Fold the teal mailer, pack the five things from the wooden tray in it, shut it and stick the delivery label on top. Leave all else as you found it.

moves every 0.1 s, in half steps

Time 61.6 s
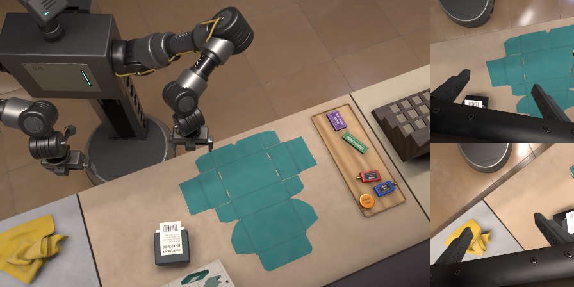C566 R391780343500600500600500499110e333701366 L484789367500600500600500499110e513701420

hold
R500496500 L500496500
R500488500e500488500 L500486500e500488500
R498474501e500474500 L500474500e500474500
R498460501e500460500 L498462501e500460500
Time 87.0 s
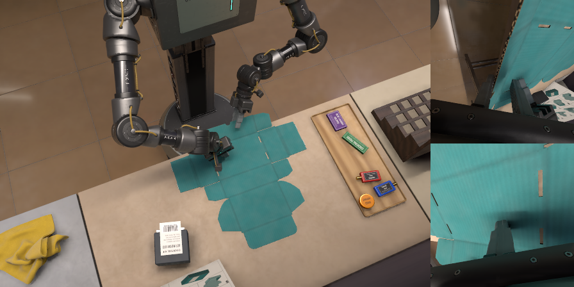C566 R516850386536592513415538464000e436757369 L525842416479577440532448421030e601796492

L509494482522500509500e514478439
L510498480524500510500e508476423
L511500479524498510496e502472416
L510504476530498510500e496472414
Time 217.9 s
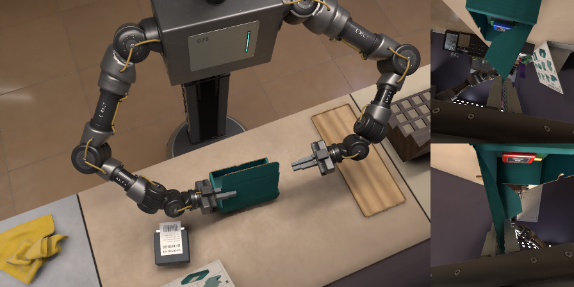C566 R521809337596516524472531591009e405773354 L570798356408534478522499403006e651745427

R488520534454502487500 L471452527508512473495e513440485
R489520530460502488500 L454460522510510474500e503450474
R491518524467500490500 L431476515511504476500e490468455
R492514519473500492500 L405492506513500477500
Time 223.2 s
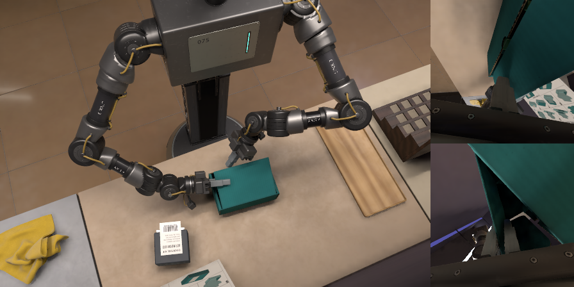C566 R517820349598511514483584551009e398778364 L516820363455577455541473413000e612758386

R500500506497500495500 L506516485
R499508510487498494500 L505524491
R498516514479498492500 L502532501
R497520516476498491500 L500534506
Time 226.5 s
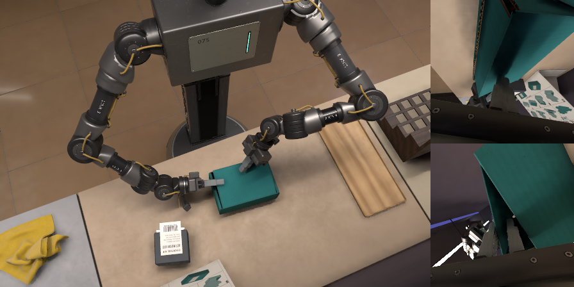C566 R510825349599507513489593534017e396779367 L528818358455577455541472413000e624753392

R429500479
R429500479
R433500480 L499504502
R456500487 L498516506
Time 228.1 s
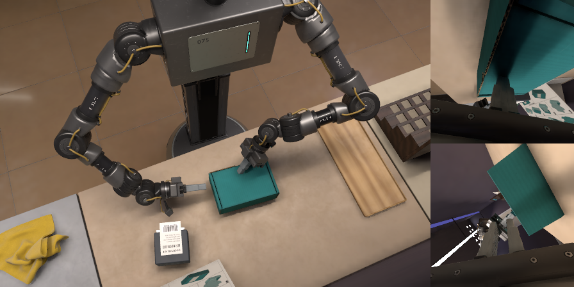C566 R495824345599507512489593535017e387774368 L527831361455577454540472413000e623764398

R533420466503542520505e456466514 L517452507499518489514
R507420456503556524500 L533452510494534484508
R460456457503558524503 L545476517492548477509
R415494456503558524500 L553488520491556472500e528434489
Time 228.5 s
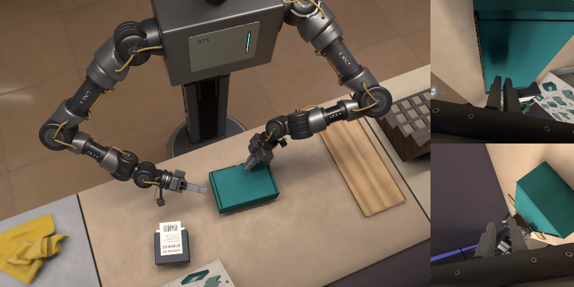C566 R494812336594523476488591541023e377767373 L534824364455581463513465407007e627753395

R385518458502558521500 L553492518492558471507e524434488
R371532458502558521500 L554492516491558472500e521440494
R366532459500558521504 L553494518489558472504e516446494
R366532459500560521500 L555492518489558472500
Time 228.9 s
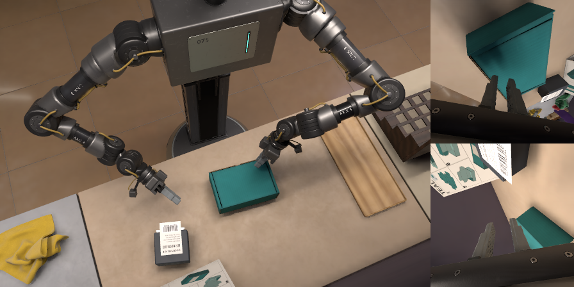C566 R468817327574536443491589546027e367760382 L544822367459588475469460414017e632741394

R371530463499556518500 L558492517490558470503
R415520477499538512500 L558492517492558471500
R462510489 L558494517491558472504
L556494514491556472500
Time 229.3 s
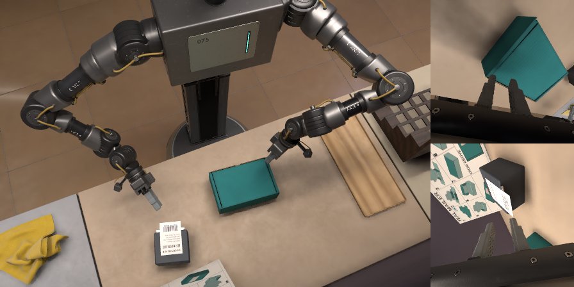C566 R454821323557541429495588547027e364758388 L556821371468593483431465437024e634732393

L558494515489558472504
L558492515489558472500
L554492514491552472500e498460491
L535494508495534482500
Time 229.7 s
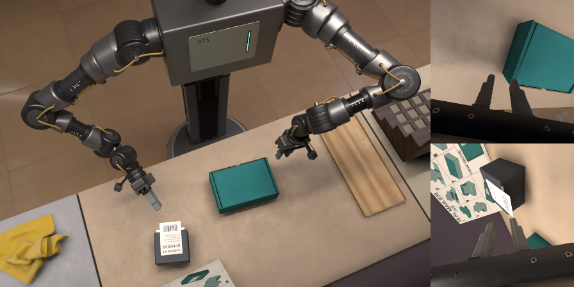C566 R454821323557541428495588547027e364759388 L567819373481597487407477470028e635724392

hold
hold
hold
hold
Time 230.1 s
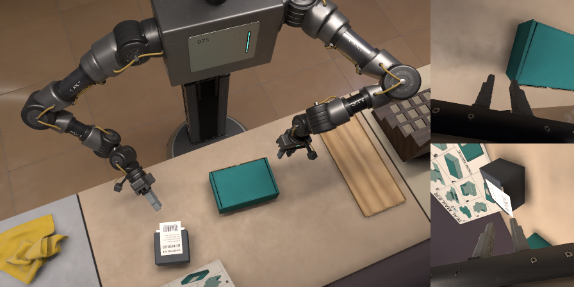C566 R454821323557541428495588547027e364759388 L568819374482597487406479472028e634723392

hold
R515522492
R528544483500498500500
R538558478
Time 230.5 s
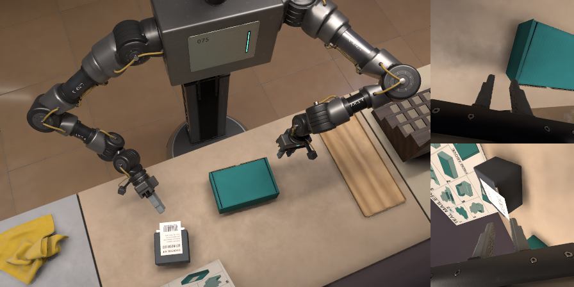C566 R458826321557541429495588546027e367763387 L567819374482598487406479472028e634723392

R534556477500498500500
R527536472
R516514465
R511504462
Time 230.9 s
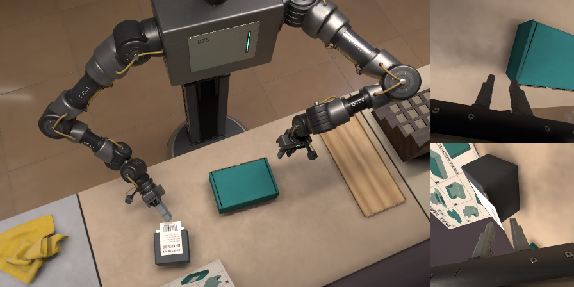C566 R463833315558540429495589546027e373771385 L568819374482597487406479472028e634723392

R509502463
R507502477
R503498488
hold
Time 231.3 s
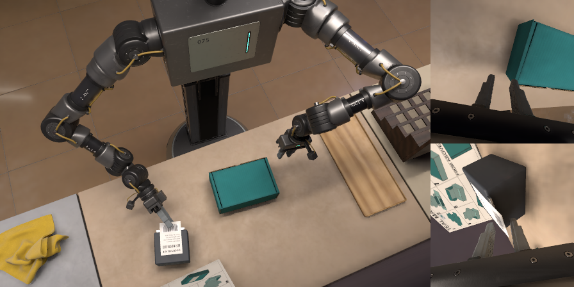C566 R464833310558541429495588546027e375772382 L568819373482597487406479472028e634723392

R498498501500500500472
hold
R500500500
hold
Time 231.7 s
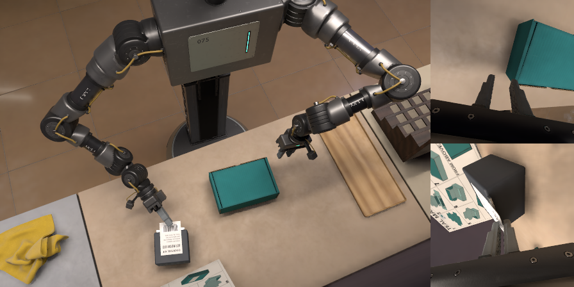C566 R464832311558540429495589546004e375771383 L567819374482597487406479472028e634723392

hold
hold
hold
hold
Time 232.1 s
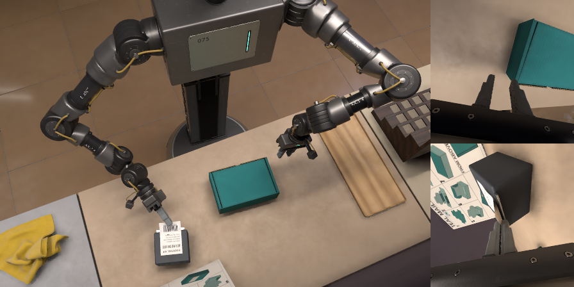C566 R464830311558538428496590544000e375771383 L568819374482597487406479472028e634723392

hold
hold
R500504515
R498488527e482476497
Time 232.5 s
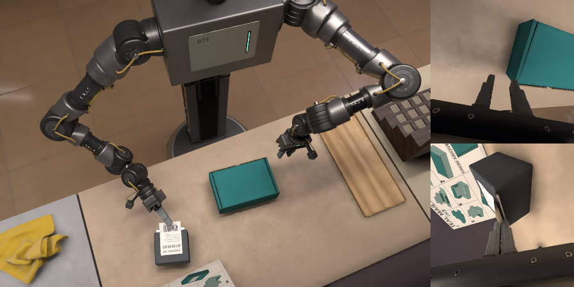C566 R464830311558538428496590544000e375771383 L568819373482597487406479472028e634723392

R497472539e475468501
R494454542
R497444539
R499436533
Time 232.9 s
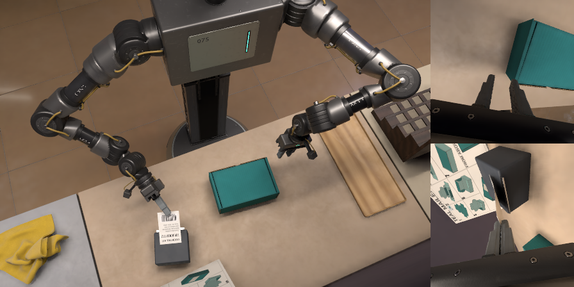C566 R463821319558540429495588546000e369765384 L567819374482597487406479472028e634723392

R500432529
R504434530
R534454539500496500500
R570474545500494500500
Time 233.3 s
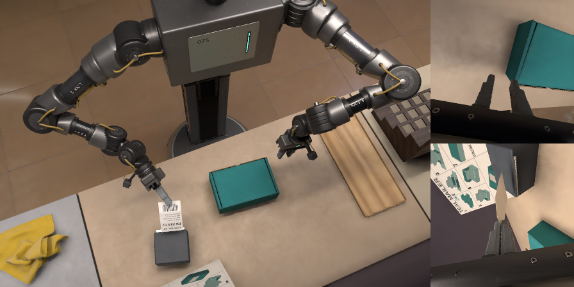C566 R467810326559541430494588547000e366760385 L567819373482598487406479472028e634723392

R600488550501492498500
R613496549500492500500 L502500501
R617500549500492500500
R619500549500492500500e593600510
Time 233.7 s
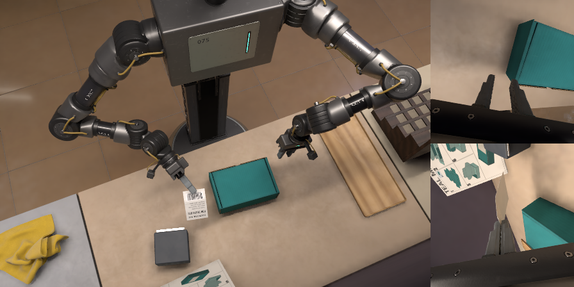C566 R489809336562541433492588546000e378777387 L568819374482598487406479472028e634723392

R618500553500490500500e600594515
R616498553500490500500e606588523
R616498553500492500500e613584533
R616500551500492500500
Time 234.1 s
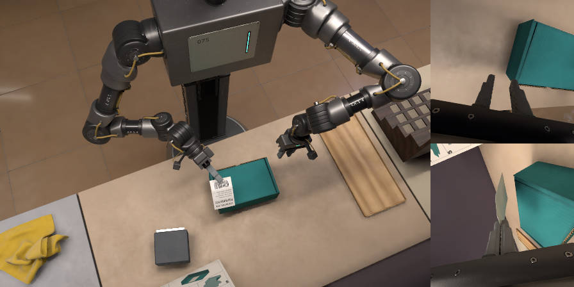C566 R512809347566541437489588546000e399795391 L568819374482598487406479472028e634723392

R618500551500492500500
R611500549500492500500
R572498533500494500500
R529500515
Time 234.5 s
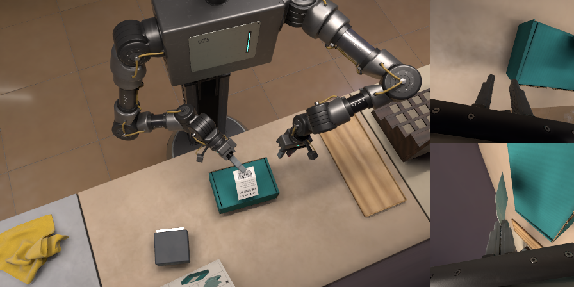C566 R530809355569541441486588545000e421806399 L568819374482597487406479472028e634723392

hold
R496500499
hold
hold
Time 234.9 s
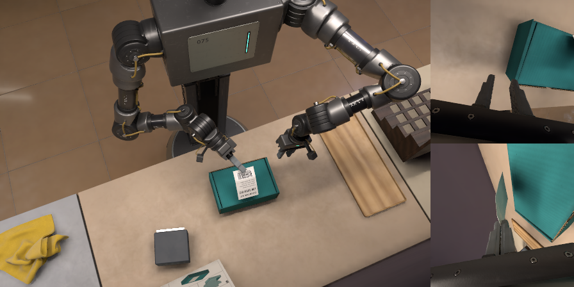C566 R530809355569541441486588545000e421806400 L567819374482598487406479472028e634723392

R502502501 L481488457510502493500
L459474413521502485500
R499504498 L440462383527502479500
R495506494 L436464385529502479500
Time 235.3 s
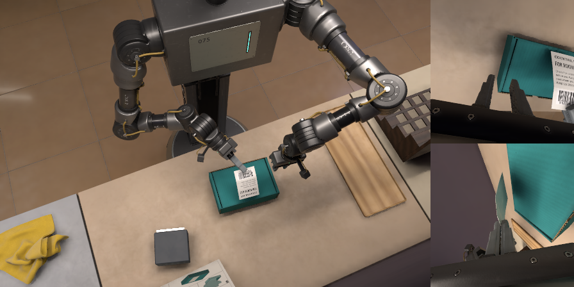C566 R530810354569541441486588545000e421806400 L560814357491600501404492472028e619717379

R498512499 L421476408521502485500
R502516507 L409494434513502491500
R504522509 L394512455
R499528510 L392522464501500498500e378520467
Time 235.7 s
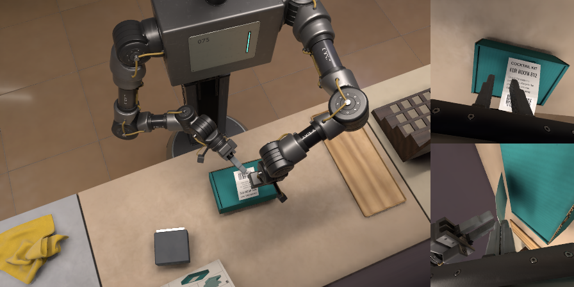C566 R530813355569541441486588545000e421806400 L542814344497599510404500472028e592715366

R494538515 L421540477
R489546522 L462552489
R492548527 L492562498
R498546527e489500516 L504562501
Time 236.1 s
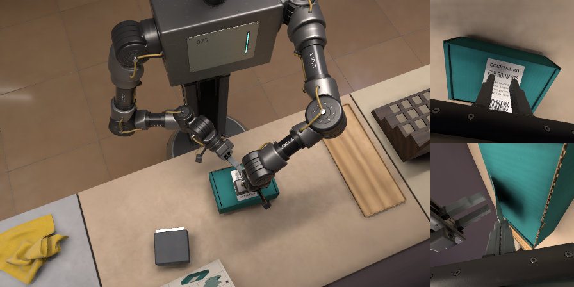C566 R528822359569541441487588545000e418806404 L533824341497599510404500472028e580723364

R501534519 L506556502
R498518508 L500546500
L496528499
hold
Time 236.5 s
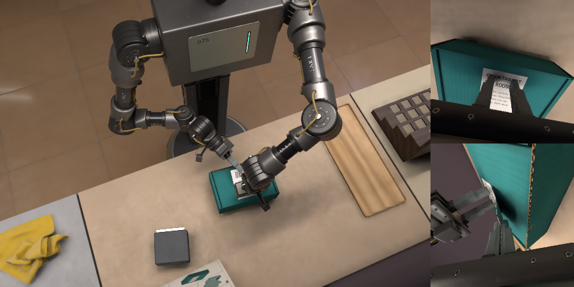C566 R528825361569541441487588545000e417806405 L534831341497599510404500472028e578729364

hold
hold
R502500501500500500515
hold
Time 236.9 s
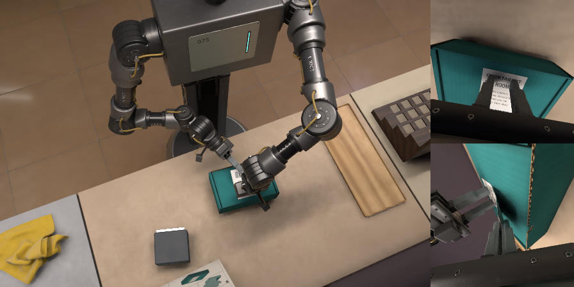C566 R528825361569541440487588545010e417806405 L534831342497599510404500472028e578729364

hold
hold
R490494512
R471482529
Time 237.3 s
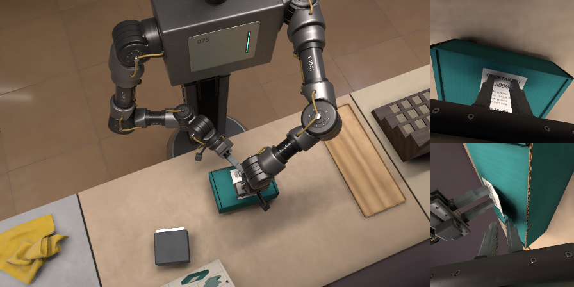C566 R527825363570541441487588545015e416806405 L534831341497599510404500472028e578729364

R456474545
R449472552
R468496545500500500493
R498542529
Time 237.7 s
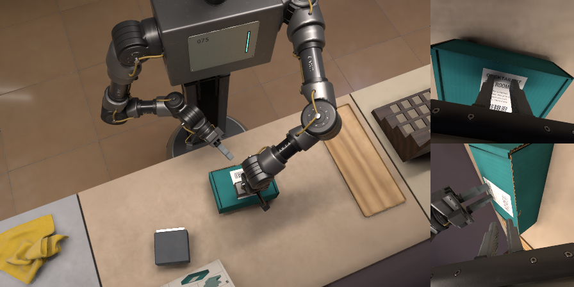C566 R519822372570541441487588545008e409804414 L534831342497600509404500472028e578729364

R525576516500500500485
R535588510e532510499
R529568500
R519536485
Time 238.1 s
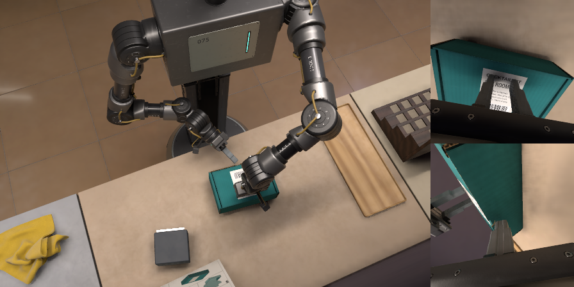C566 R525837373570540441487588545000e413806415 L534831342497600510404500472028e578729364

R508510481 L501504502
R502500486 L500504506
L498504514
L496504522
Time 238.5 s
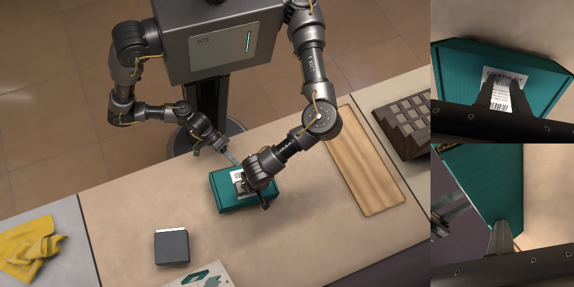C566 R525837371570541441487588545000e414806413 L533831343497600509404500472028e578729364

L494506527
R501500498 L494504529
L494504529
L492504529
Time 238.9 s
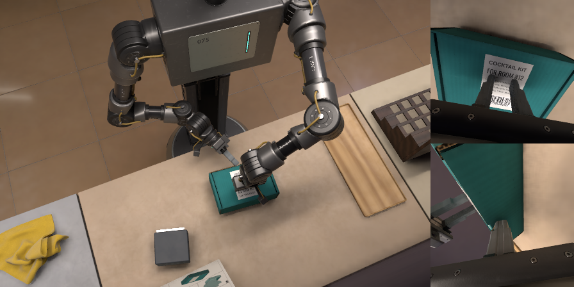C566 R525837371570541441487588545000e414806413 L532832348497600509404500472028e580729365

L492504527
L492504527
L494504527
L494504529
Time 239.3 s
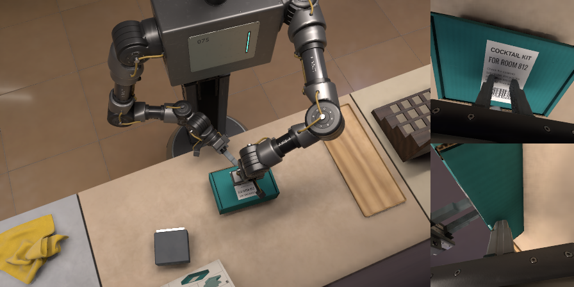C566 R525837371570541441487588545000e414806413 L531832353497600509404500472028e581730365

L492504527
L492504527
L492504527
L492504527
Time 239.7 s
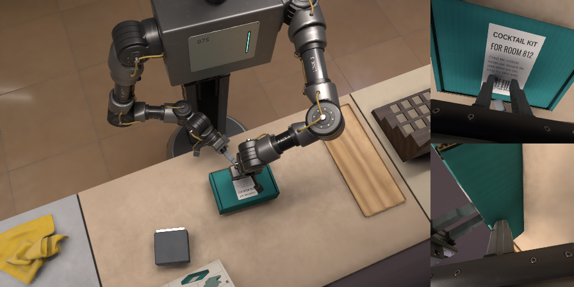C566 R525837371570541441487588545000e414806413 L529832357497600509404500472028e581731365

L492504527
L492504527
L494504527
L494504527
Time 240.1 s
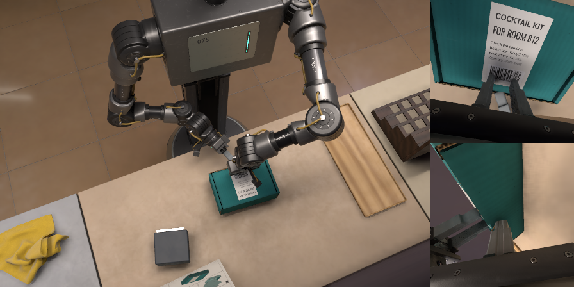C566 R525837371570541441487588545000e414806413 L528832363497600509404500472028e581732365

L496504522
hold
hold
hold
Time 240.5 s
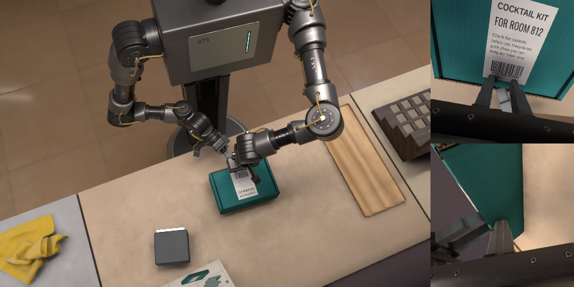C566 R525837371570541441487588545000e414806413 L527832364497600509404500472028e581733365

R491490516500500500514 L499474502e501476496
R478478527500500500522 L505448504499500502507
R456466521506500502500 L535444508494500505500
R437462502510500503524 L570462518490498505516
